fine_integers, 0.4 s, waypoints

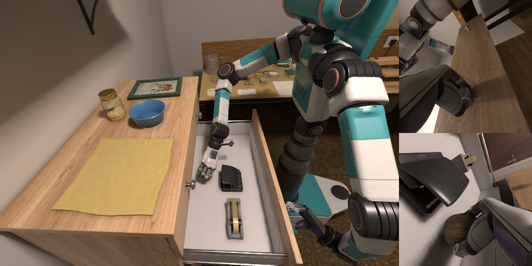R 485 128 45, 44 -1 -90, 1 100 0, 65, tips 15 7 122, 21 87 123, 4 87 123, -12 82 120, -28 84 106. L 178 350 65, 100 -1 -5, -1 91 -42, 16, tips 16 -33 121, 23 -64 123, 3 -63 122, -12 -58 120, -28 -60 108. Camera 421 696 796, 10 -75 -65, -99 -6 -8
48476,12763,4477,102,26901,-74,6542,1528,656,12243,2102,8687,12310,358,8708,12307,-1247,8225,11966,-2804,8421,10581,17847,35022,6478,-3418,15915,-3398,1591,1593,-3265,12114,2317,-6392,12304,303,-6320,12235,-1235,-5838,11979,-2771,-6042,10767

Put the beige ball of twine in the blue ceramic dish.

47914,12789,6375,102,26894,-76,5049,1727,3801,11628,2017,6892,12339,387,7582,12150,-1228,7809,11955,-2805,8244,10674,17494,35176,6608,-3461,15946,-3392,120,2125,-7038,9880,2018,-3830,11350,416,-5073,11727,-1233,-5844,11978,-2766,-6037,10767
